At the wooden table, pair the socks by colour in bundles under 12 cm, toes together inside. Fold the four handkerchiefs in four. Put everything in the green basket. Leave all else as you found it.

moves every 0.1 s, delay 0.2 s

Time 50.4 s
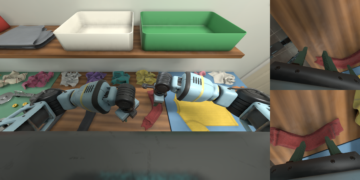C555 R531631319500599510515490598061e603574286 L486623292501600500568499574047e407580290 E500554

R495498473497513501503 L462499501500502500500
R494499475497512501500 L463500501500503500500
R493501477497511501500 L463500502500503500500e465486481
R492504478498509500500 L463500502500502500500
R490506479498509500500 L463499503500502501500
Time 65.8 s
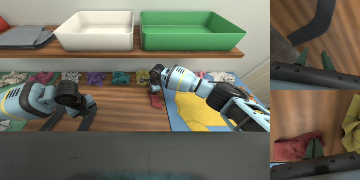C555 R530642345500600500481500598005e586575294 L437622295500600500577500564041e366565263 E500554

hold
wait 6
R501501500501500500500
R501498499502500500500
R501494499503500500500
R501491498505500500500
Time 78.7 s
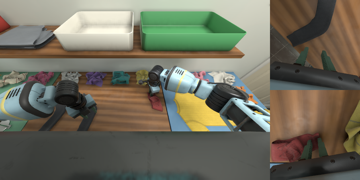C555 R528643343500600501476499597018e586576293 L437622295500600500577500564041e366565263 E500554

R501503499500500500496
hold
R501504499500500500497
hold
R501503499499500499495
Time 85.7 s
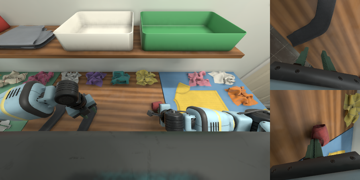C555 R537635307500582558497442582002e614583270 L437622295500600500577500564041e366565263 E500554

R500505500
R500505500
R500505499
hold
R500501500
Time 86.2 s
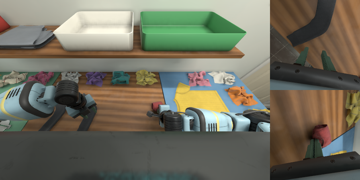C555 R537638307501582557497443582002e613585270 L437622295500600500577500564041e366565263 E500554

hold
hold
R500500500500500500516
hold
hold
hold
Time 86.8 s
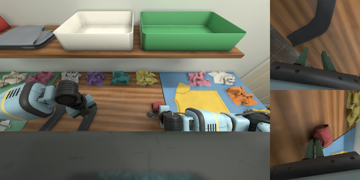C555 R537639307501582557497443582018e613585269 L437622295500600500577500564041e366565263 E500554

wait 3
R501497496
R500493492499500500503
R500489488498499500500
R499486486497499500504
R499484485496500500500
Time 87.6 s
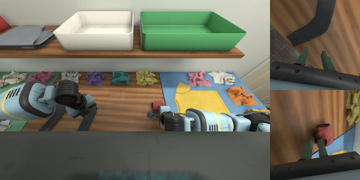C555 R537637304500582557497443582021e614584269 L437622295500600500577500564041e366565263 E500554

R497483485494501500503
R493483486490501501500
R489483487487501501500
R488484488486502500500
R487486490486502500503
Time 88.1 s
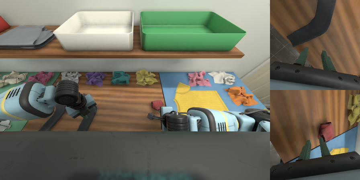C555 R535628296500589545498455589027e611583273 L437622295500600500577500564041e366565263 E500554

R490490493489501501500e488496513
R493493495492501501500
R496496498495501500500
hold
hold
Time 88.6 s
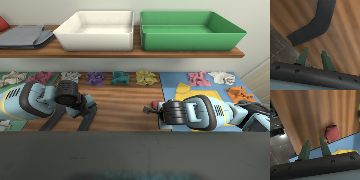C555 R530621292500596526500474596030e606582279 L437622295500600500577500564041e366565263 E500554

hold
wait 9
B500503500
B500506500
B499509500
B499512500
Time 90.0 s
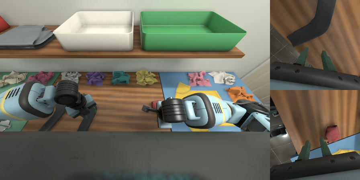C555 R529621292500597526501474597030e605582279 L437621295500600500577500564041e365565263 E500554

B500515500
B500517500
B499520500
B499523500
B500525499
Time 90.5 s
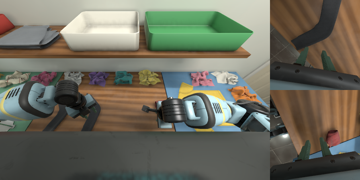C555 R530621292500597526501474597030e604582279 L437622295500600500577500564041e365565262 E500554

B500527499
B499529500
B499531500
B499533500
B499535500
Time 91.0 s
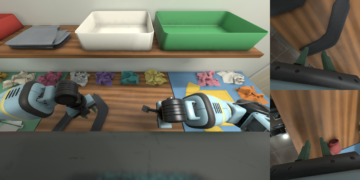C555 R530621292500597526501474597030e604581279 L437622295500600500577500564041e364565262 E500554

B499536500
B499537499
B499537499
B499539500
B499539500
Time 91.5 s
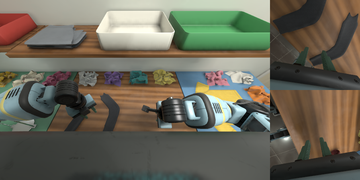C555 R530621292500597526501474597030e603582279 L437622295500600500577500564041e364565263 E500554

B499539500
B499538500
B499539500
B499538499
B499537499
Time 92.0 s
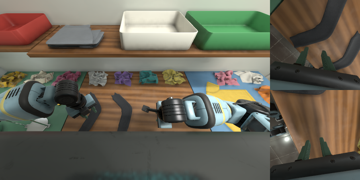C555 R530621292500597526501474597030e603582279 L437622295500600500577500564041e364565263 E500554

B499536500
B499535500
B499533500
B499531500
B499529500
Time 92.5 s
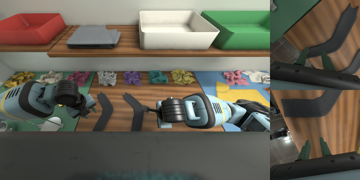C555 R530621292500597526501474597030e604582279 L437622295501600500577500564041e365565263 E500554

B499527500
B499525500
B500522499
B500520499
B500517500
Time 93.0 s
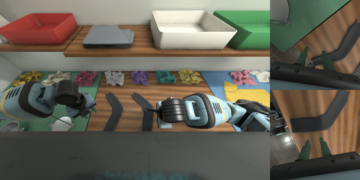C555 R530621292500597526501474597030e605582279 L437622295501600500577500564041e365565263 E500554

B499514500
B499511500
B500509500
B500506500
hold
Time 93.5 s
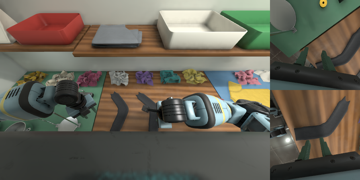C555 R530621292500597526501474597030e605582279 L437622295501600500577500564041e366565263 E500554

hold
hold
hold
hold
L504500502501503500500
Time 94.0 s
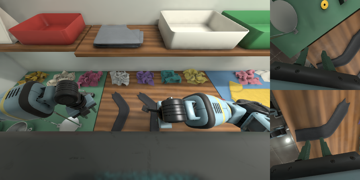C555 R530621292500597526501474597030e605582279 L437621295500600500577500564041e366565263 E500554

R500501499499500500500 L511500505501506500500
R500503498498501500500 L517501507502509501500
R500503497 L520502509502512501497
R500503497498501500500 L523502511502514501500
R500504497498501500500 L525502512503515501497
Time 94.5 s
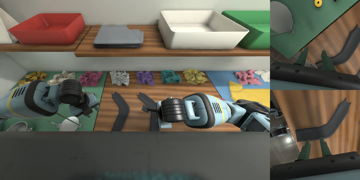C555 R529622291500597524501476597030e605582279 L442622297500600502583499555041e371567268 E500554

R499504497498501501500 L525502512503515501500
R499504497498501501500 L525503512502515501500
R500504497498501500500 L525504512502515501500
R500504497497501500500 L525503513502516501497
R499504497 L525503513501515501500e522500518
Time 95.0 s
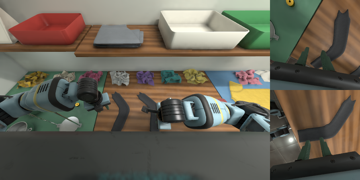C555 R529624290500598520503480598030e605583278 L456623304499600507595499530038e383571280 E500554

R499504497498501500500 L525504513501515500500e522499517
R499505496497501500500 L525504513501515500500
R499505496497501500500 L525504512500516501500
R500504497498501500500 L525504513500516501500
R500504497498501500500 L525505513500515501497
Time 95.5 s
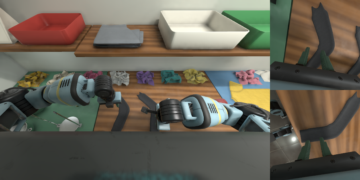C555 R529626288500599515505485599030e605585277 L470625311500600509600500500035e396572289 E500554

R499505496497501500500 L525505513500516501497
R499505496497501500500 L525505513499517501500
R499504497497501501500 L524505513499516501500
R499505496497501501500 L524506514500516501500
R500506496498501500500 L525507514500516500500
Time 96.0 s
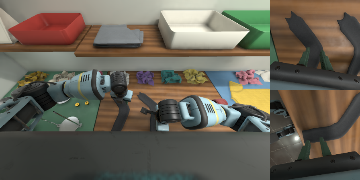C555 R529629286500599511507489599030e604586276 L484628318500600507595502470032e410572295 E500554

R500506496498501500500 L525507514499515500500e526496508
R499506497497501500500 L524507516499514501500
R499508497497501500500 L524508517499513501500
R499509496497501500500 L524511516499513501500
R499510496497502500500 L524511517499512501500
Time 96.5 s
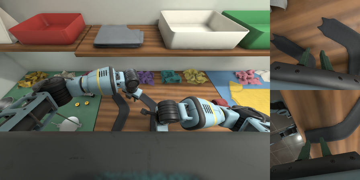C555 R528632284500600506509494599030e604588275 L497632326500600506583503444032e425571299 E500554

R499512497498502500500 L521512517498510501500
R500513497498502500500 L519513516497508500500
R500511498 L514511512497505500500
R500508499499501500500 L509507509498503500500
L504504505500502499500
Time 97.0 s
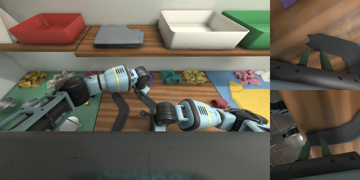C555 R528639282500600501512499599030e604590273 L509639335500600501570501429032e442572299 E500554

hold
L500500500500500500500
hold
hold
R500502500 L500501500
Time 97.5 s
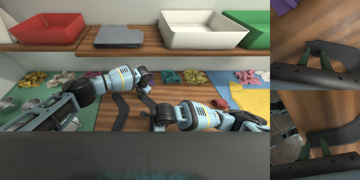C555 R528640282500600500513500599030e604591273 L511640336500600500568500427032e445572299 E500554

R500504499 L500503500
R500505499 L500504499
R501504500 L501503499
L501502500
hold
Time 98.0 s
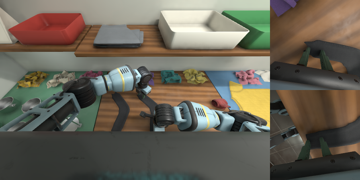C555 R528642282500600500513500599030e604591272 L511641336500600500569500427032e445572298 E500554

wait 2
R500501500 L500501500
R500502500 L500502500
R500502500 L500503500
R500502500 L500504500
R500503500 L500504500500500500497
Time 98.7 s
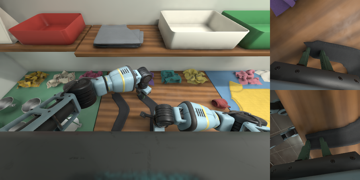C555 R528642282500600500513500599030e604591272 L511642336500600500569500427032e445573298 E500554

R500503500 L500503500
R500503500 L499504500
hold
hold
hold
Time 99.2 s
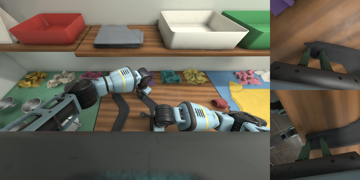C555 R528643282500600500513500599030e604591272 L511643337500600500568500427029e446573298 E500554

R500502501500500500496 L500503499500500500497
R500502502 L501503499
R501502503500500500492 L501503498500500501494
R501502504 L502503497
R501502504500500500495 L502503498500500500495
R501502504 L502503497
R501503504500500500494 L501504498500500500495
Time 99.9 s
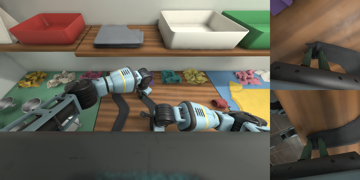C555 R528643283500600500513500599016e604591272 L512643336500600500568500427015e446573298 E500554

R501502504 L502504498
R501502504501500500497 L501503498500500501497
R501503504 L502503497
R501503503 L501504498500500500495
R501502503 L501504498
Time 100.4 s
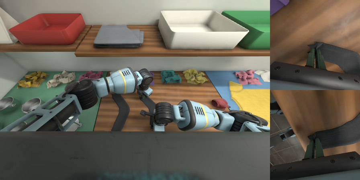C555 R528643284500600500513500599005e604591272 L513643335500600500568500427005e447574298 E500554

hold
hold
R501503501 L500503499
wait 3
L500504499
R501502501
hold
R501503501
L500503499
hold
hold
L500504500
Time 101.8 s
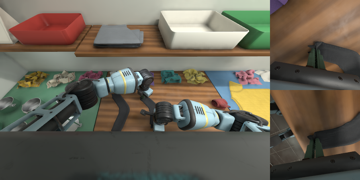C555 R528643285500600500513500599005e605591273 L514643334500600500568500427003e447574298 E500554

hold
hold
hold
hold
L500503500
hold
hold
hold
L500504500
hold
hold
hold
L500503499
hold
L500504500
hold
hold
hold
hold
hold
L499503500
hold
hold
L500504500
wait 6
L499503500
hold
L500504500
hold
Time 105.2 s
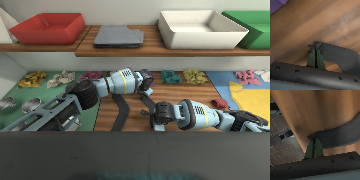C555 R528643285500600500513500599005e605591273 L514643334500600500568500427003e447574298 E500554

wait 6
R499497501 L498498500503500500500
R498491500502501500500 L497491499506500500500
R494485500503502500500 L495484499509501501500
R491481499503502500500 L493480499510501501500
R487482499503502500500 L490482499509501500500
R485486499503502500500 L486486499508502500500
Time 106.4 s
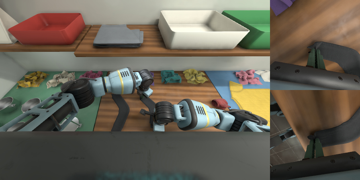C555 R527638285500600503514497599005e602590274 L512638334500599511568508427003e440572299 E500554

R481489499503503500500e480498515 L483489499507502501500
R477491499502503500500e477492521 L481490499506502501500
R475492500502503500500e474488523 L478492499505503501500
R473493500502504500500e472490520 L476494500504503501500
R472495499501504500500e471492517 L477495500503503501500
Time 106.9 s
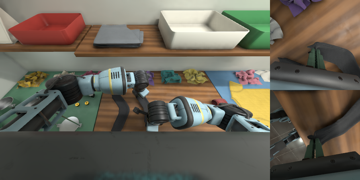C555 R516631284500600508519492598005e591588284 L503631333500597525565519426003e427569300 E500554

R473497499501503501500e472492516 L477497500502502501500
R474499500500502501500e474494512 L478499500501502501500
R475499500500502500500e474494510 L479499500500502501500
R475499499500502500500e473491510 L479498501500502501500
R475500499500502501500e475494508 L479500501500502501500
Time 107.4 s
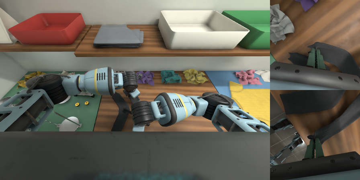C555 R502629284500599510525490596005e575583292 L491629333500596529561523424003e415566298 E500554

R477500499500502501500e477499504 L481500501500502501500
R480499500e480501501 L484500502
R485499500500501500500 L488500502500501500500
R490500500500501500500 L492501501
R495501500 L496501500
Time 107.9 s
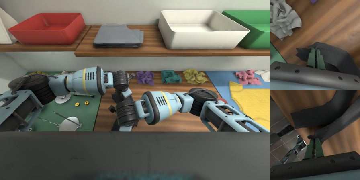C555 R489628284500599510528490595005e563582294 L481628334499596529558524423003e406565296 E500554

hold
R500500500
hold
hold
R496501500 L496501501498501500500
R491503500499500500500 L491503501497501500500
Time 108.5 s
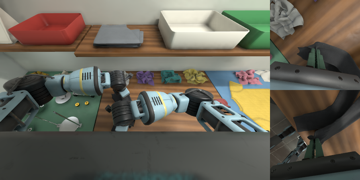C555 R487628284500599510529490595005e562582294 L479628334500596529558524422003e405565296 E500554

R487505499498500500500 L487505501496500500500
R484507499498500500500 L484507500494500500500e491497497
R484509499498500501500 L484509501493501500500
R485511500497500501500 L485511501492501500500
R486513500497500500500 L486513500491500500500
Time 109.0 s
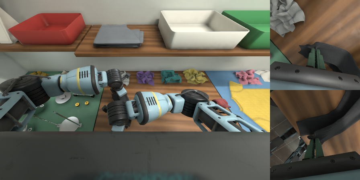C555 R481631284500600508529493595005e556584293 L473631335500598521557518420003e401564294 E500554

R487514500497500500500 L487514500491500500500
R489515500497500500500 L489515500491500500500
R493514500498500500500 L492514500492500500500
R495511500498500500500 L495511500494500500500
R497508500 L497508499496500500500
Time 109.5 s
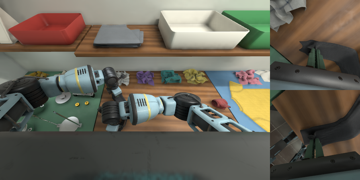C555 R474639284500600502529498596005e550587290 L466638335500600505557504418003e401567293 E500554

L498505500
hold
R500500500 L500500500
hold
hold
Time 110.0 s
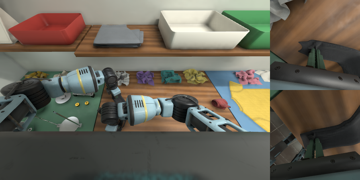C555 R473641284500600500529500596005e550588289 L465641335500600500557500418003e402568293 E500554

hold
R500501500
L500501500
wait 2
R500501500500500500508 L500501500500500500510
R499501498 L499501502
R499500496500500500509 L498501504500500500513
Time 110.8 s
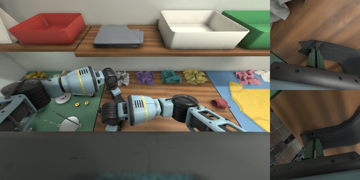C555 R473642284500600500529500596005e550588289 L465642335500600500557500418003e402568293 E500554

R499500496 L498500504
R499500496500500500507 L498499503500500500508
R499500496 L498499503
R499500496500500500507 L497500503500500500507
R498500496 L497501503
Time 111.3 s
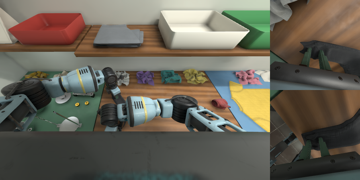C555 R472642282500600500529500596026e549588289 L464642336500600500557500418026e402568293 E500554

R498500497 L498501503
L499501502
R500501499
hold
R500500500
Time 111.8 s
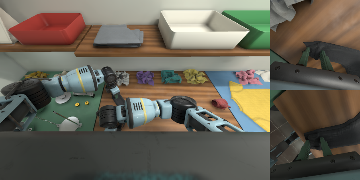C555 R472642280500600500529499596033e548589288 L463642338500600500557500418033e402568293 E500554

hold
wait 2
R501491500 L500497500
R503481500499500501503 L500494500500500500503
R507477502 L501493500
R512480502 L501495499500499500500
